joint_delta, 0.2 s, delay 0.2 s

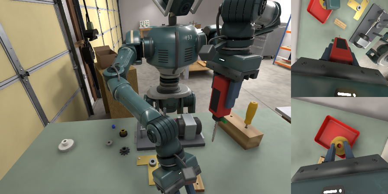R joints 81 13 -89 46 -97 52 4, 703 -74 93, 43 26 -86, 50 -87 -1, 27. L joints 113 6 -100 54 -67 97 -28, 555 39 317, 1 0 -100, -97 -25 0, 42. Torso joints 488. Base. Camera 889 -160 526, -87 -1 -49, 2 100 -6

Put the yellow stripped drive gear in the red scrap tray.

R500499500499500500500473 L501500500500500501499490 B511508500
